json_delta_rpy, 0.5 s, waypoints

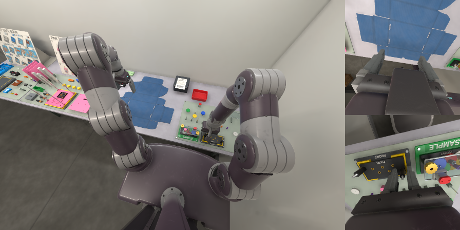R 317 -133 39, -2 -1 -100, 1 100 -1, 26. L 417 417 212, 0 0 -100, 0 -100 0, 94. Base. Camera 7 17 753, 48 12 -87, 24 -97 0

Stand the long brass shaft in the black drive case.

{"right": {"position": {"x": -0.4, "y": 0.0, "z": 35.8}, "rotation": {"roll": 0.0, "pitch": -0.1, "yaw": 0.0}}, "left": {"position": {"x": 0.0, "y": 0.2, "z": -0.1}, "rotation": {"roll": 0.0, "pitch": -0.1, "yaw": 0.0}}, "base": {"forward": 0.1, "left": 0.0, "turn_left": 0.0}}
